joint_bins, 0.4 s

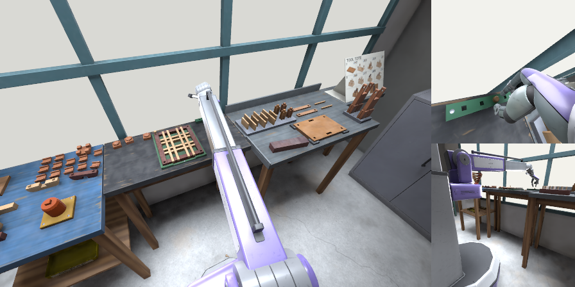R joints 11 96 296 -22 -65 38, 899 -212 877, 0 -1 -100, 71 -71 0, 7, tips 15 29 122, 15 66 123, 7 36 86, -9 32 78, -19 32 70. Torso joints 502. Base. Camera 32 137 1487, 67 -30 -68, -41 -91 0

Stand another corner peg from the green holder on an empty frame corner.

129 123 131 129 133 129 20 128 128 128 128 128 128 128 128 128 128 128 128 128 128 128 128 128 128 128
